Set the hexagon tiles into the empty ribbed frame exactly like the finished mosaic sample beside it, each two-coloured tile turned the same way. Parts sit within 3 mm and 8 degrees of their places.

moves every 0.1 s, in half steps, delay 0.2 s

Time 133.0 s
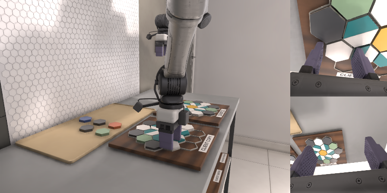C514 R524513550500600500546500589094e586458603 L519570395501600500546500589056e521457348

L498486502e491492493
L493476505e485488490
L477476517e481494493
L461484533e477506503
L440492552500498502500e468522516
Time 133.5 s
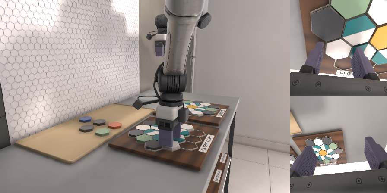C514 R524514550500600500546500589094e586458603 L519568395501600500546500589056e519455347

L426496564e462534525
L417500571500496500500
L417500571
L417500571500496500500
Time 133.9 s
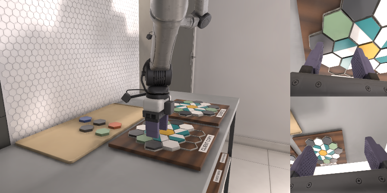C514 R524513550500600500546500589094e586457603 L508565405500600500545500589056e513459349

L417500571
L417500571500498500500
L417500571500496500500
L417500571
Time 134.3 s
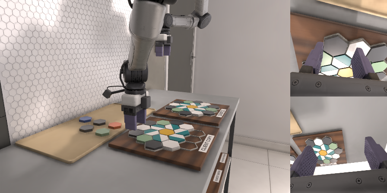C514 R524513550500600500546500589094e586458603 L490565419500600500543500591056e505468357

L417500571500496500500
L417504571
L420510569500498500500
L429516561500498500500
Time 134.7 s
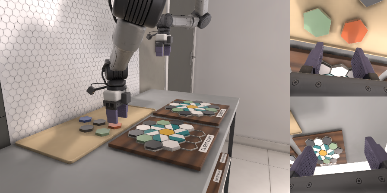C514 R524513550500600500546500589094e586458603 L473565434500600500540500591056e498477369

L440518550e464522557
L459518535500498500500
L473512522
L488506510
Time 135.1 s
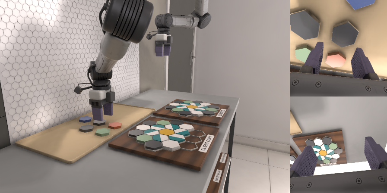C514 R524513550500600500546500589094e586458603 L458568447500600500539500592056e490483382

L497502504
hold
hold
hold
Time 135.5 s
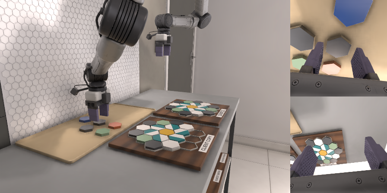C514 R524513550500600500546500589094e586458603 L454570450500600500538500592056e487485386

L500510500502498500500
L500520498
L500520498
L500512500
L498506500
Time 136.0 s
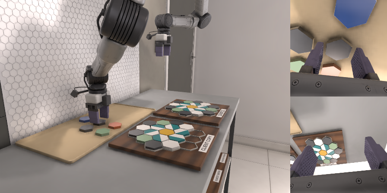C514 R524513550500600500546500589094e586458603 L455573450500600501538499593056e488485387

L500502500
hold
L500500500500500500460
L500500500500500500460
L500500500500500500460
L500500500500500500460
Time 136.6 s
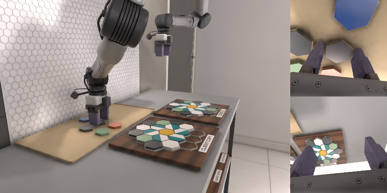C514 R524513550500600500546500589094e586458603 L454574450500600501538499593056e488486388

L500500500500500500460
L500500500500500500490
L500498500500500500490
L502486498500500500490
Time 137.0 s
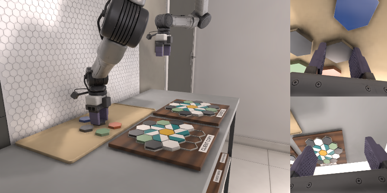C514 R524513550500600500546500589094e586458603 L454574450500600501538499593046e488486388

L508472497
L526464489
L547464482
L572468474498502500500
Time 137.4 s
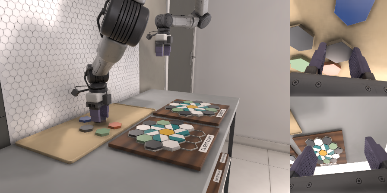C514 R524513550500600500546500589094e586458603 L455570449500600501538499593046e488485386

L591474468
L600484464500504500500
L602494462
L600500464500504500500e548480458
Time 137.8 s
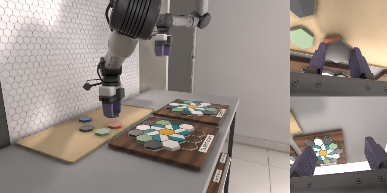C514 R524513550500600500546500589094e586458603 L471564444500600500539500592046e495482377

L602502466e547480464
L602500466500502500500
L602500464500502500500
L600500464500504500500
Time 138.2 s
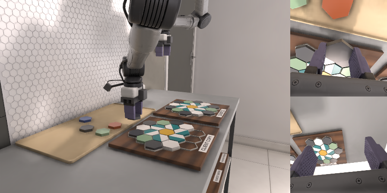C514 R524513550500600500546500589094e586458603 L492563436500600500541500591046e506477368

L600500464
L600500464500504500500
L602500464
L602500464500502500500e549476483
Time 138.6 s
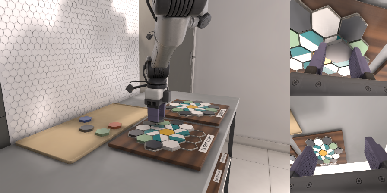C514 R524513550500600500546500589094e586458603 L513563429500600500543500590046e517472362

L598502465500502500500
L587508470
L574514474500502498500
L551516481
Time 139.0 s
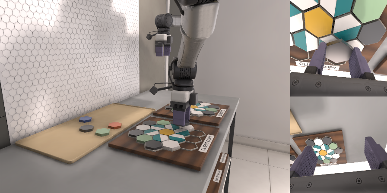C514 R524513550500600500546500589094e586458603 L534564422500600500545500590046e528467358

L532512488500502500500
L515506496
hold
hold
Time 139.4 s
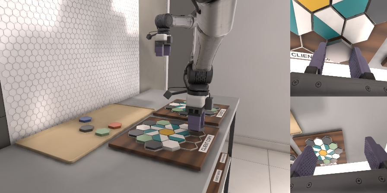C514 R524513550500600500546500589094e586458603 L544567418500600500546500589046e535465358

L498500500
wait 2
L500510500
L500518500
L500518500
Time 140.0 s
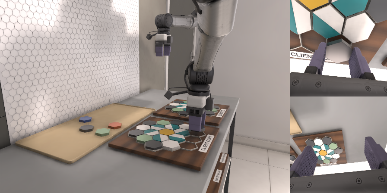C514 R524513550500600500546500589094e586458603 L544567418500600500546500589046e535465358

L500512500
hold
L500502500500500500510
hold
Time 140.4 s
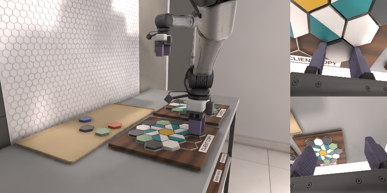C514 R524513550500600500546500589094e586458603 L544570418500600500546500589046e536467360

hold
hold
hold
hold
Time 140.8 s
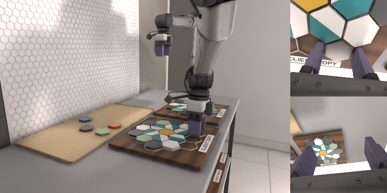C514 R524513550500600500546500589094e586458603 L544570418500600500546500589056e536467360

L498498500
L496488499
L492476501
L475476503
L453482505
L422492507e445506492
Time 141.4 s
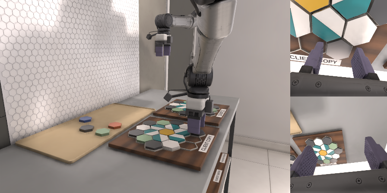C514 R524513550500600500546500589094e586458603 L543568418500600500546500589056e535466359

L404498507
L396500508
L398500510500502500500
L398500510
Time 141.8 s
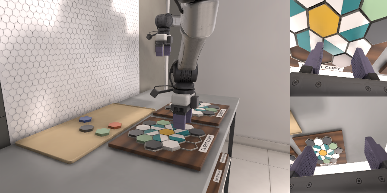C514 R524513550500600500546500589094e586457603 L529565419500600500546500589056e526467357

L394500509
L396500508
L398500508
L398500510
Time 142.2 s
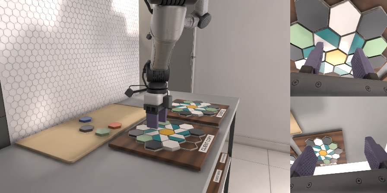C514 R524513550500600500546500589094e586458603 L508565421500600500546500589056e513468357

L396500510e435506515
L396506510500502500500
L398510508
L410516508
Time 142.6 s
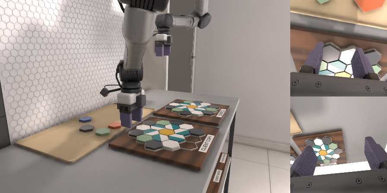C514 R524513550500600500546500589094e586458603 L486565423500600500546500589056e500469360

L426518508
L449518505
L467512503
L484506500
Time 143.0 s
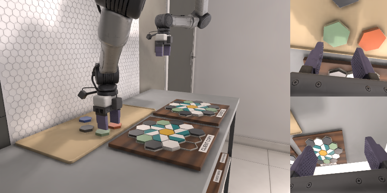C514 R524513550500600500546500589094e586458603 L467568424500600500547500588056e490472365

hold
hold
L502500500
hold
